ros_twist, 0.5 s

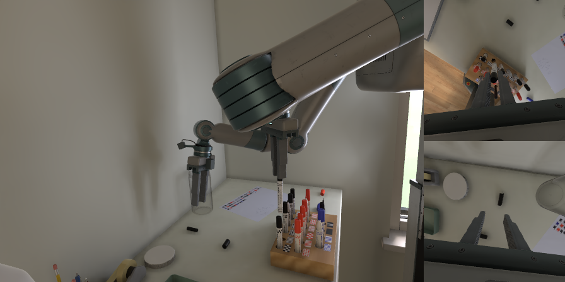R 647 -119 128, 14 15 -98, -33 -93 -19, 46. L 373 0 265, 0 -1 -100, 38 -92 1, 17. Base. Camera 476 742 530, 12 -97 -21, -99 -11 -8

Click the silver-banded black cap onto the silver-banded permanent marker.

right_twist: {linear: {x: 0.059, y: -0.021, z: -0.099}, angular: {x: -0.03, y: 0.14, z: -0.02}}
right_gripper: {position: 0.046}
left_twist: {linear: {x: -0.002, y: 0.000, z: -0.108}, angular: {x: 0.00, y: 0.00, z: 0.01}}
left_gripper: {position: 0.009}
cmd_vel: {linear: {x: 0.000, y: 0.000}, angular: {z: 0.000}}
